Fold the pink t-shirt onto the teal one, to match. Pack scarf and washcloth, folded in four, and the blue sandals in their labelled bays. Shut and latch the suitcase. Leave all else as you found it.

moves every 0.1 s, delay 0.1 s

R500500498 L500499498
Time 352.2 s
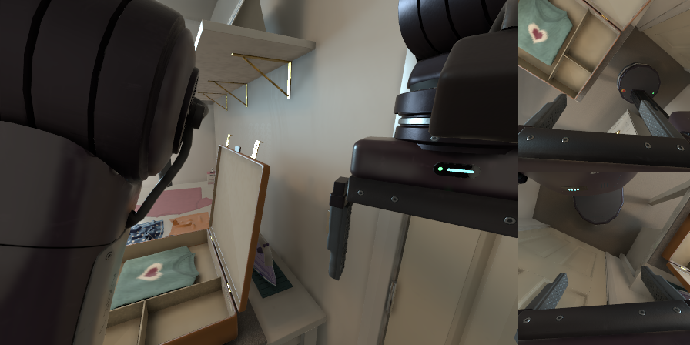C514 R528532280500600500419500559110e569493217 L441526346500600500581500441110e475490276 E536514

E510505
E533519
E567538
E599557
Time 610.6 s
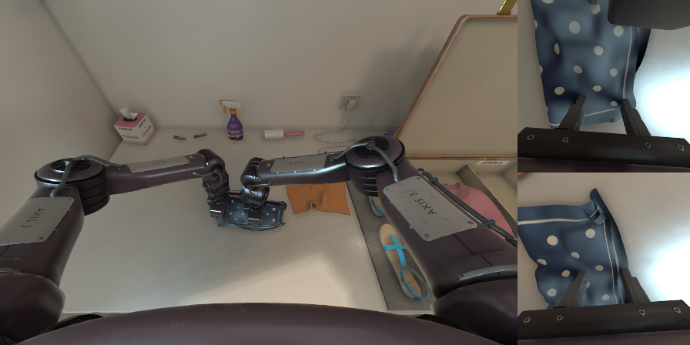C551 R496676331500600497485497401053e552565308 L463676338499600497485497401052e411571301 E500552

R500501494 L500500495
R500500494499500500506 L500500495499500500506
R500500494 L500500495
R500501495500500500507 L500500495500500500507
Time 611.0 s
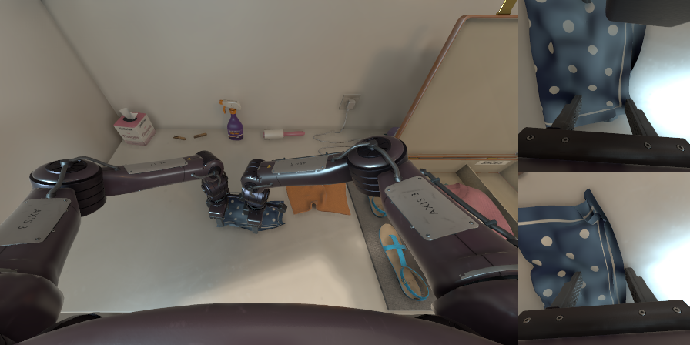C551 R495676330500600497485497401065e552565308 L463676336500600496485496401065e410571301 E500552

R500501495 L500500495
R500500495499500500506 L500500496500500501506
R500500494 L500500495
R500500495 L500500495499500500500
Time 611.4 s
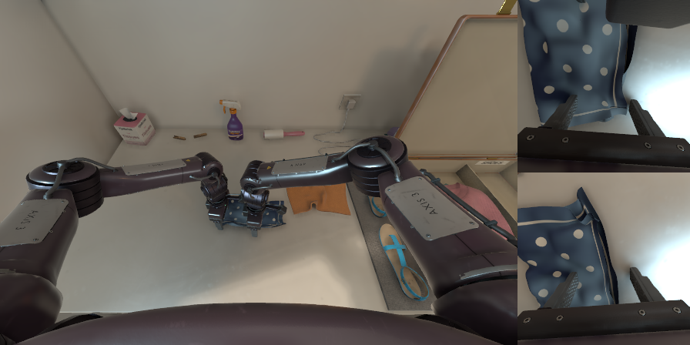C551 R495676328500600497485497401078e553565308 L463676335499600497485497401078e410571300 E500552

Re498499500
L500499498
R501497498 L500496498
R501492499500500500492 L501491499500500500492
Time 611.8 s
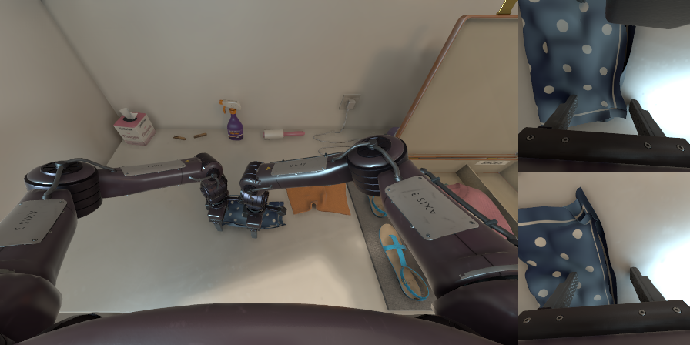C551 R495676327500600497485497401078e553565308 L462676334499600496485496401078e409571300 E500552

R501486500 L502485501
R501481501500500501467 L501482502500500500467
R501478503 L501479503
R501479505 L502479505
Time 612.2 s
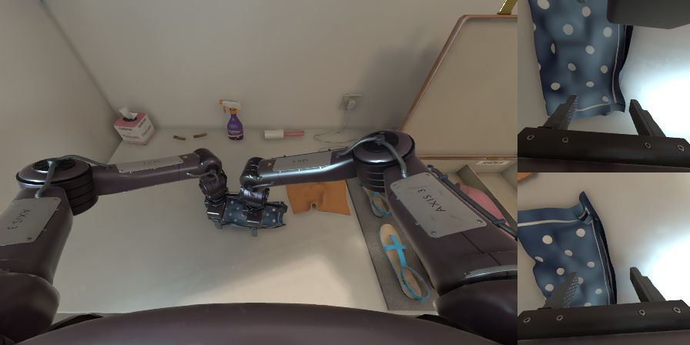C551 R495670328500600497485497401068e556560309 L462670334499600496485496401077e407568300 E500552

R501487503 L501487503
hold
L501499499
hold
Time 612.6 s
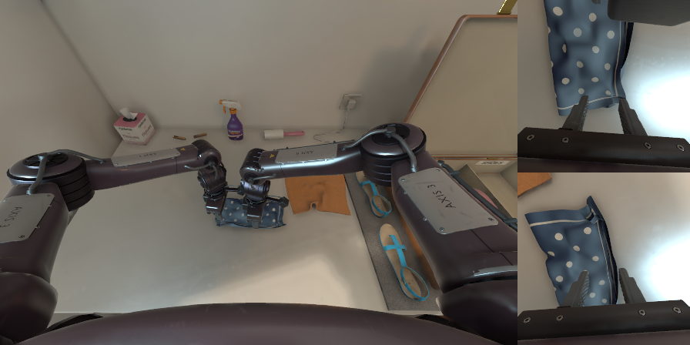C551 R495666329499600497485497401045e556559309 L463665336499600496485496401045e407566301 E500552

hold
R501499499
hold
L500499499
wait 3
R508500501500500500497 L506499499500500500496e508498505
R515500502500500500490 L511499500500500500490
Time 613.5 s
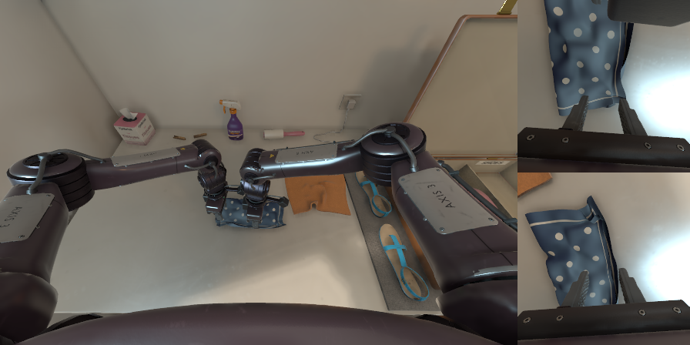C551 R497665329500600497485497401045e557559310 L464665336500600496485496401045e408566301 E500552

R521499503e513495500 L515499501
R524499503500500500484e514494500 L517500501500500501484
R523500504 L517500501
R521500503500500500494 L515500501500500500492
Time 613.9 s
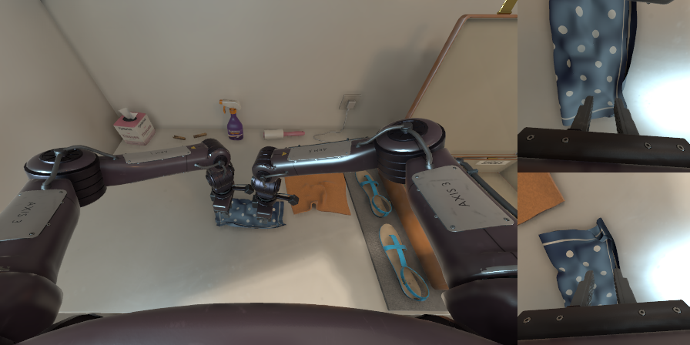C551 R506665331500600497485497401029e564556309 L470665337499600496485496401029e414566304 E500552

R518500502 L513500500
R515500502500500500494 L510500500501500500494
R511500501 L508500500
R508501500500500500496 L505501500500500500496
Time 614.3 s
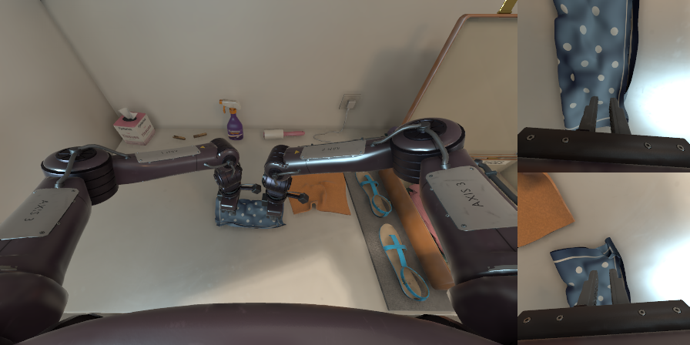C551 R512666332500600497485497401017e569556308 L475666337499600497485496401017e417567305 E500552

R505503500 L503503499
R503505500 L502505499
R501510499 L500510499
R500515499 L499515499
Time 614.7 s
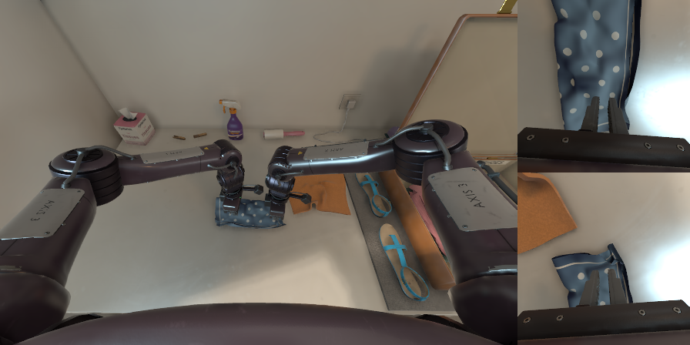C551 R514668333500600497485497401013e569557308 L476668337499600496485496401013e419569305 E500552

R500516499 L499516499
R500515499 L501514499
R500511499500500500500 L501511499
R500507499 L500508498
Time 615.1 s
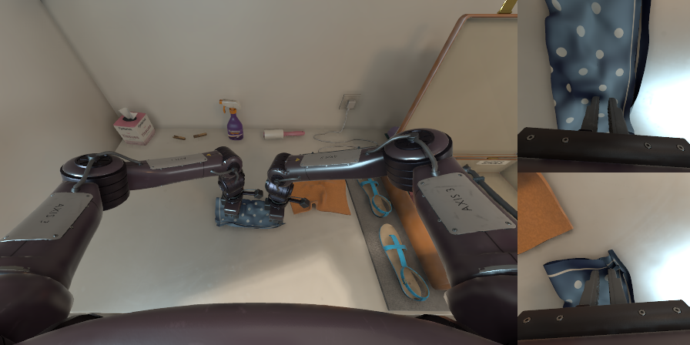C551 R514675333500600496485496401013e567561308 L476675337499600496485496401013e421572304 E500552

R500504499 L499505498
R500502499500500500507 L500502499500500500507
R500501497 L500501497
R500501496500500500513 L499501496500500500513
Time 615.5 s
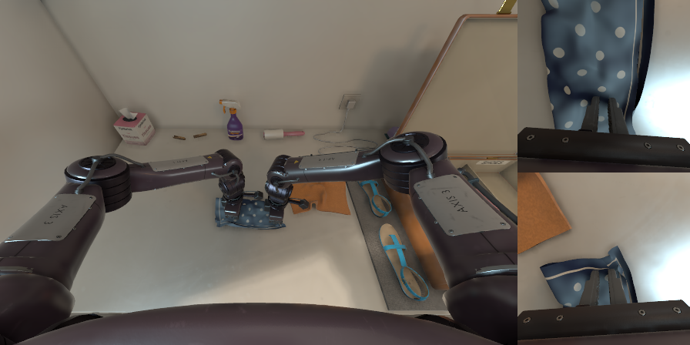C551 R513676333500600497485497401013e567562308 L476676337499600496485496401013e421573304 E500552

R500501495 L499501495
R500501494500500500519 L499501495500500500511
R500501495 L499501495
R500501495499500500506 L499501495500500500507
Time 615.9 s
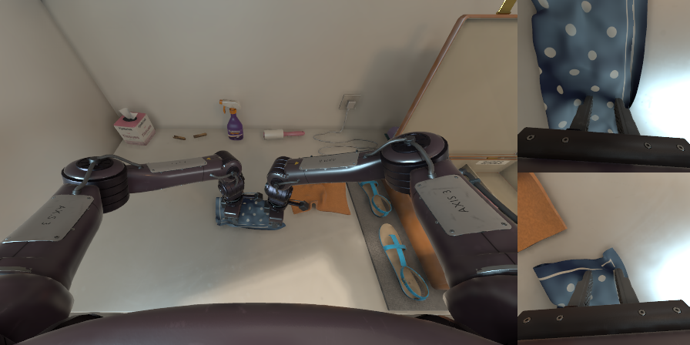C551 R513676332500600497485497401033e567562308 L475676336499600497485497401032e420573304 E500552

R500501494499500500500 L499501494
R500501494500500500507e497499501 L499501495499500500506
R500501494 L499500495
R500501495499500500506 L499501495499500501507
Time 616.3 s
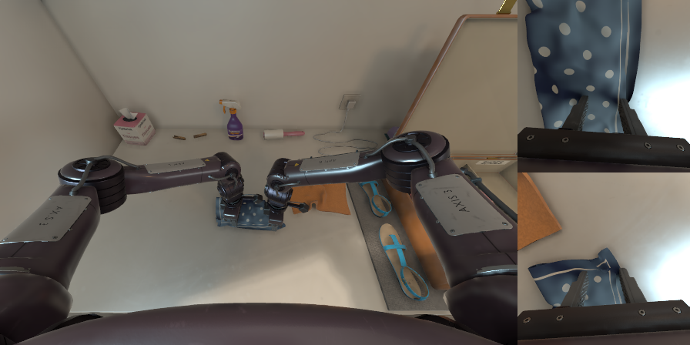C551 R513676330500600498485498401046e567562308 L475676334500600497485497401045e419573304 E500552

R500501494 L499501494
R500501495499500500506 L499501494500500500506
R500501494 L498501494
R500501494500500500507 L498501495499500500507
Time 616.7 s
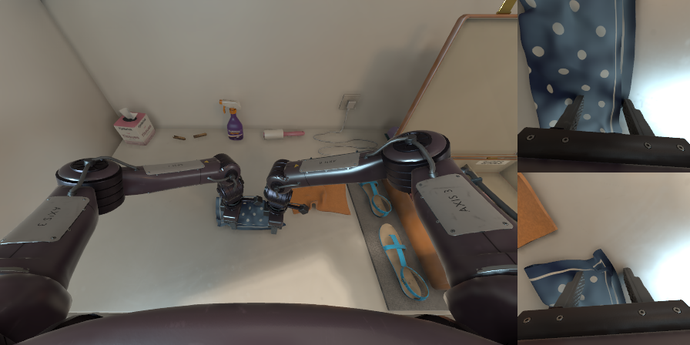C551 R513676328500600497485497401059e568562308 L475676333499600497485497401058e418573303 E500552

R500501494 L499500494
R500501495499500500506 L499501495499500501506
R500501494 L499501495
R500501494499500500507 L499501495500500500507
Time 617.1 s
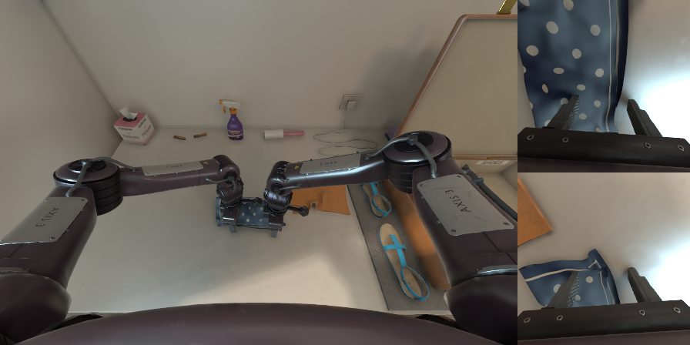C551 R512676327500600497485497401072e568562308 L475676331499600497485497401072e417573303 E500552

R500501494 L499501494
R500501495 L499500494499500500500
hold
R501500497
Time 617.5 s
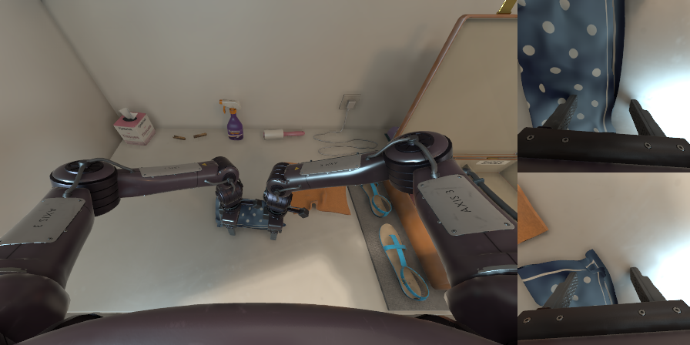C551 R512676325500600497485497401079e568562308 L474676330499600497485497401078e416573302 E500552

R501497497 L500497498
R501493498499500500492 L500492498499500500491
R500486500 L500486500
R500481502500500500467 L500481502500500500467
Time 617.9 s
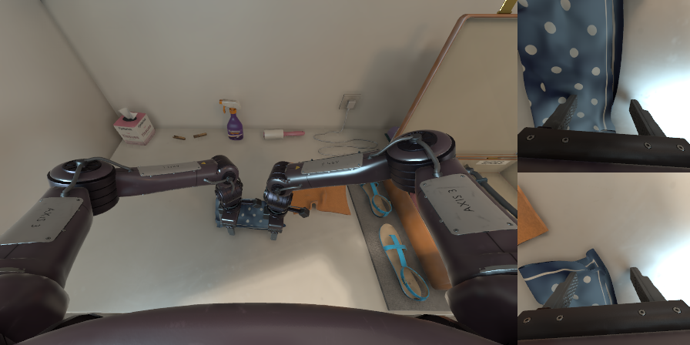C551 R512673325500600497485497401079e569560307 L474673329499600496485496401078e415572302 E500552

R501479503 L501478504e501487505
R501479504 L502479504
R501487503 L501487503
hold
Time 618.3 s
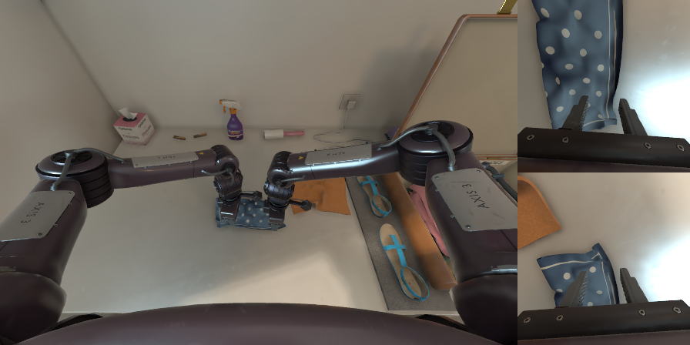C551 R513665327500600497485497401046e571556308 L475665331499600496485496401045e414567304 E500552

R500500499
hold
hold
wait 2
R501495502500496500500 L499495497501496500500
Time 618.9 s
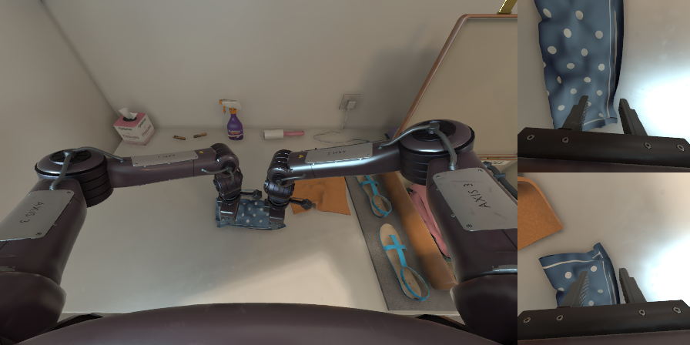C551 R513665327500600497485497401046e571556308 L475665331499600496485496401045e415567304 E500552

R501491505500492501500 L497491496502492500500
R500488507499489501500 L496489495502489500500
R500487507499487501497 L496488494502487499497e491494498
R500487508499486501500e494487502 L496487494502485499500e491492498
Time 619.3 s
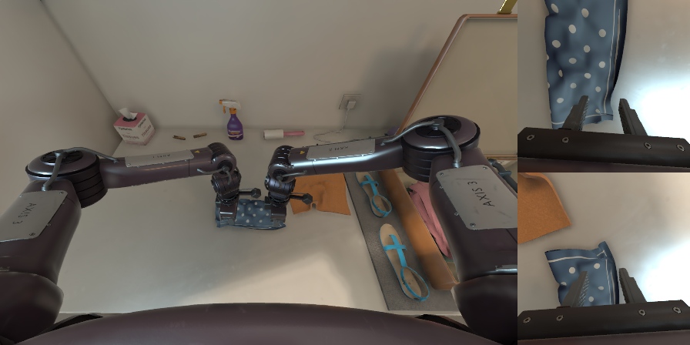C551 R513662330499600496498496400046e571552308 L474662330500600499498499400045e410566302 E500552

R500488508499485501500 L497487494502485499500e493491499
R498489508500485501500 L498488495502485499500e494493499
R498490508500485501500 L499490495502485500497e494497498
R497490508499485501500 L500491495502486500500e497494500
